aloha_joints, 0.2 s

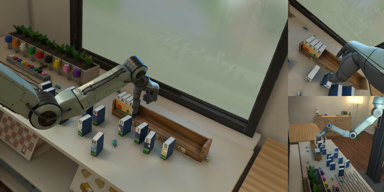R joints 28 35 79 16 -80 -23, 728 -264 921, 1 1 -100, 100 -5 1, 52, tips 20 8 149, 20 105 150, 8 53 88, -14 49 78. Torso joints 642. Base. Camera -196 -729 1591, 77 38 -52, 51 -85 12
[0.490, 0.610, 1.380, 0.271, -1.389, -0.404, 0.45, 0.020, 0.008, 0.149, 0.020, 0.105, 0.150, 0.008, 0.053, 0.088, -0.014, 0.049, 0.078, 0.642, 0.000, 0.000, 0.000]

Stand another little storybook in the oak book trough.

[0.575, 0.588, 1.421, 0.320, -1.444, -0.478, 0.46, 0.020, 0.007, 0.149, 0.020, 0.105, 0.150, 0.008, 0.053, 0.090, -0.014, 0.048, 0.079, 0.642, 0.000, 0.000, 0.000]
